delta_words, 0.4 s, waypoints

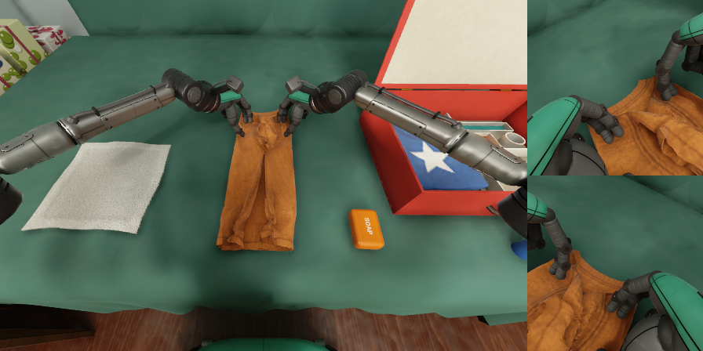R 62 415 453, -34 94 -5, -20 -1 98, 42, tips 15 18 124, 24 75 125, 7 76 126, -10 40 66, -21 39 60. L -55 415 452, 33 94 -7, -23 1 -97, 42, tips 15 -19 124, 24 -75 125, 7 -75 125, -10 -40 66, -21 -39 59. Base. Head 0 27. Camera 435, 0 83 56, 100 0 0

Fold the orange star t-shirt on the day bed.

R right 11 down 5 tipnear 1t499500500i500500500m499500500r500500500l500500500 L left 13 down 5 away 1 tipaway 0 close 1t500500500i500501500m499501500r500500499l500500500 B500500500
